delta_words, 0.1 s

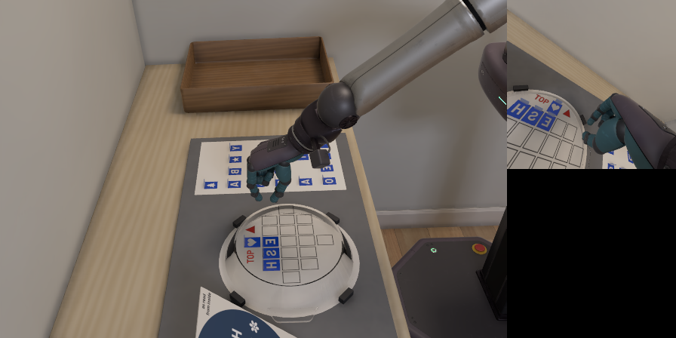R -4 643 704, -7 100 1, -99 -7 12, 5, tips 15 32 124, 15 61 126, 7 44 73, -10 40 65, -22 40 58. Base. Camera 750, -3 63 77, 100 4 0

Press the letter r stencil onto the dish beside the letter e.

R right 10 down 7 away 63 ccw 1 close 1t500500500i500500499m500500500r500500500l500499501 B500500500
